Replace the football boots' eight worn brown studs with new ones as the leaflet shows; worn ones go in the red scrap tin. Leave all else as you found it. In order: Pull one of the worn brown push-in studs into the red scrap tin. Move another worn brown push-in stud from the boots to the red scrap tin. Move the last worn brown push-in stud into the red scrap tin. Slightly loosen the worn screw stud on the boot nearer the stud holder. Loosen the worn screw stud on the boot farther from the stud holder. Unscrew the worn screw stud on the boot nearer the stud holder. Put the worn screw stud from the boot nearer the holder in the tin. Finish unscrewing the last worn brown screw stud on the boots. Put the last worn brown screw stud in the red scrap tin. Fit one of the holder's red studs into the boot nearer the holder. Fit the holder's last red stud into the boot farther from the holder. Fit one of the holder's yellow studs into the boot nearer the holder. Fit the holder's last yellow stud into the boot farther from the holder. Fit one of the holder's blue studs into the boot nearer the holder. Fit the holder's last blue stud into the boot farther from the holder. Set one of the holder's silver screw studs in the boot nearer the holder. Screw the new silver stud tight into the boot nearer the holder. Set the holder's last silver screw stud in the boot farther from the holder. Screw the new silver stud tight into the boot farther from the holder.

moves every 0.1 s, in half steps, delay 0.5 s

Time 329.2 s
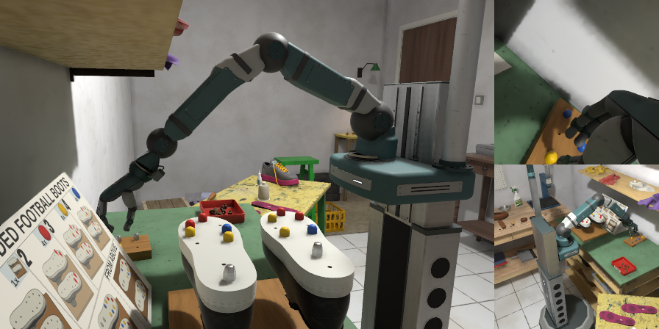C511 R418583464500600500402500480023t515528624i524566626m506566625e513475487

R502528501
R500516500
hold
hold
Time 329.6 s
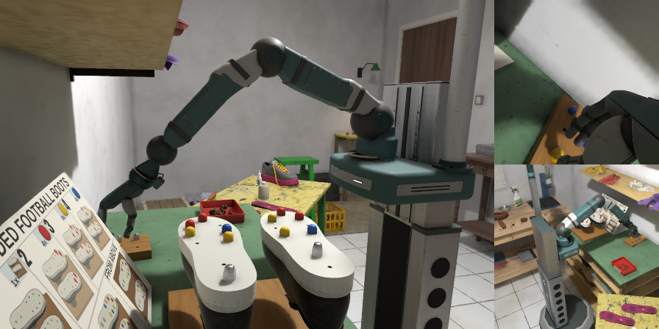C511 R418589464500600500402500480023t515528624i524566626m506566625e511479487

Rt500505500i500494500m500495500
hold
Rt500505500i500493499m500495500
Rt500504500i500493499m500495500
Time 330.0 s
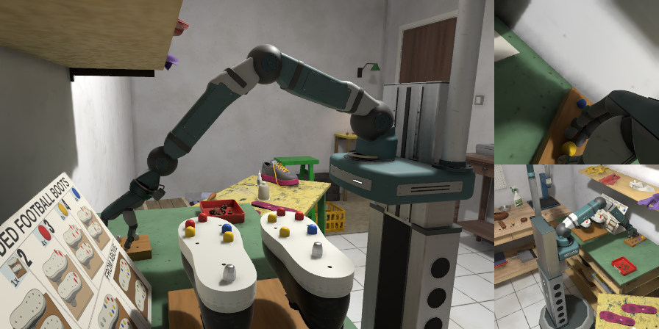C511 R418595463500600500402500480023t515528624i524566626m506566625e509482486

Rt500504500i500494500m500495500
Rt500500499i499500500m500499500
Rt500504498i499499499m500498498
Rt501509497i499498498m500497497
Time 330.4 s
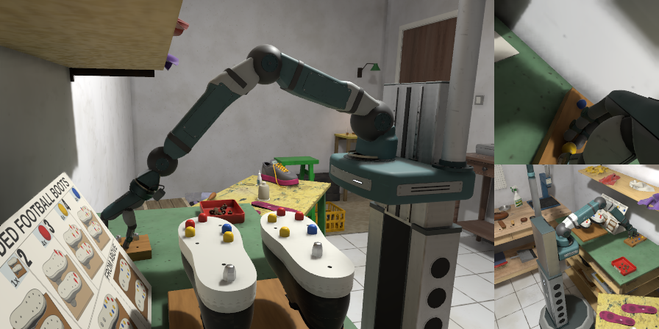C511 R418595463500600500402500480014t515532624i524561626m506562625e509482486

Rt501511497i499496498m500495497
R499494502
R500486500t500508498
R500476500
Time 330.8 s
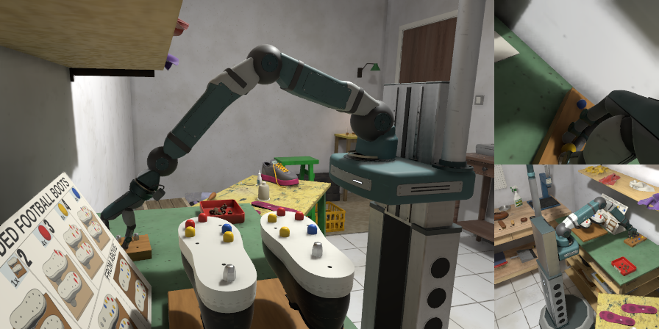C511 R418595463500600500402500480011t515533624i524558626m506559626e509482486

R503468497
R522460484500496500500
R544456468500494500500
R561448452500490500500
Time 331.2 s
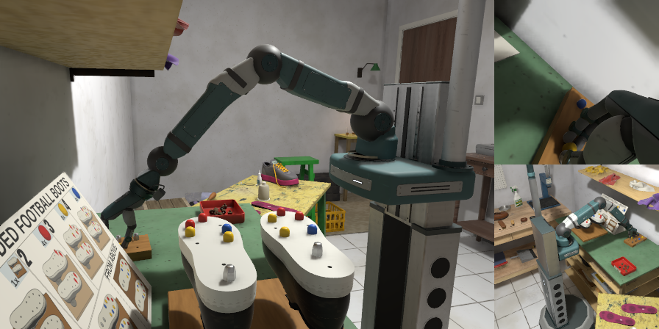C511 R418594463500600500402500480009t516535624i523558625m506559625e509482486

R570440442500488500500
R574434437501486498500
R574434437501486498500
R572434437501484498500
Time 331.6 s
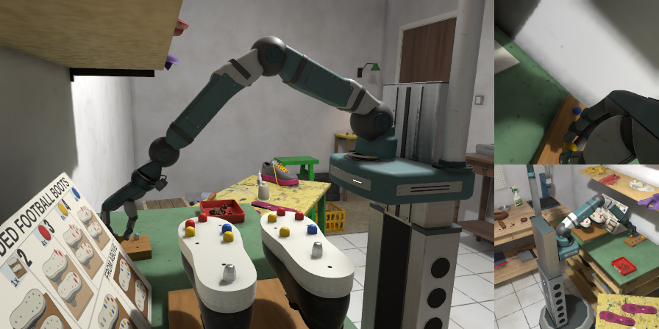C511 R421587461500600500402500478009t516535624i523558625m506559625e511477486

R572434437500484500500
R575432435500484500500
R575434435501484498500
R577436436501484498500
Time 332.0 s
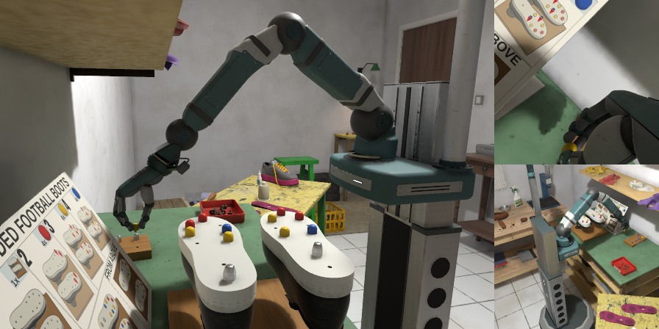C511 R435575450500600500405500469009t516535624i523558625m506559625e522464482

R577438436501482498500
R579440435501482498500
R582442433501482498500
R585450430498480499500
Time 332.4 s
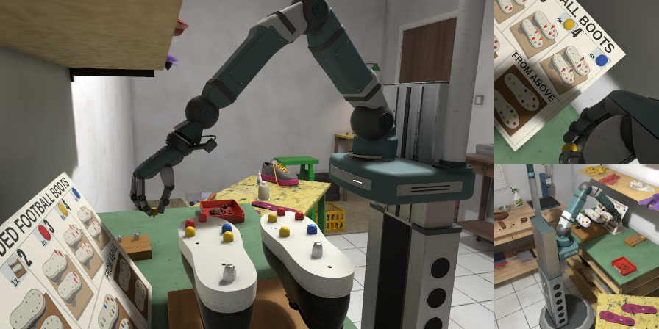C511 R448563439499600500408499460009t516535624i523558625m506559625e534453480

R585460430500480500500
R577478434501480498500
R563494440501482498500
R545510451500488500500
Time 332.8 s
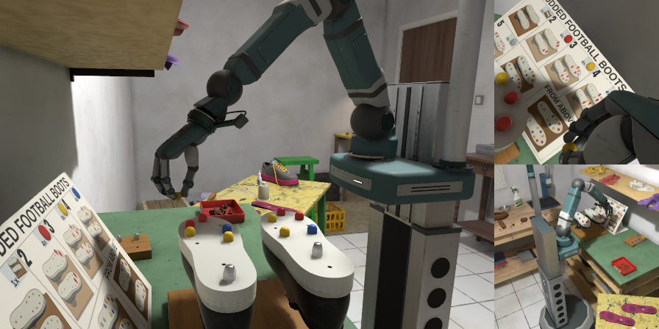C511 R465548424500600500415500447009t516535624i523558625m506559625e547445480

R528516463498492499500
R515514479
R507506492
hold
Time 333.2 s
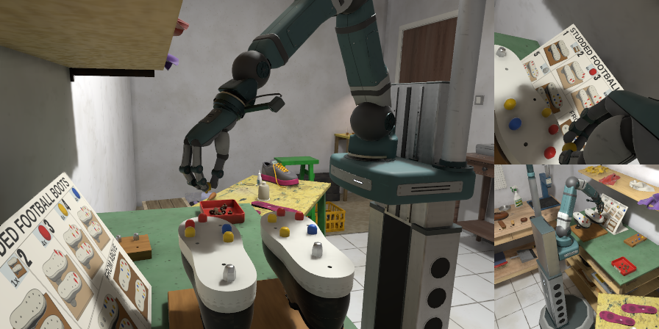C511 R481542411500600500423500436009t516535624i523558625m506559625e557440480

hold
R503518499
R503536499500498500500
R501544498
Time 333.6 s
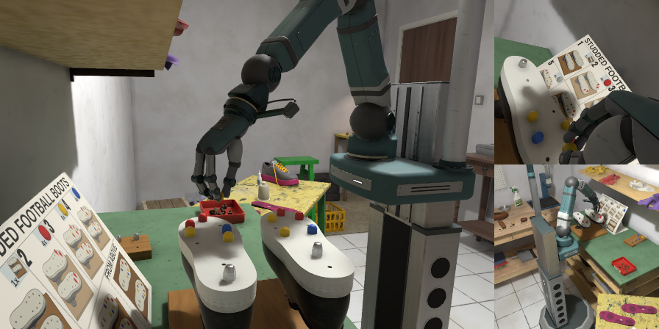C511 R486544405500600500427500432009t516535624i523558625m506559625e558441477

R500540500
R500528500
R500518500
R500512500
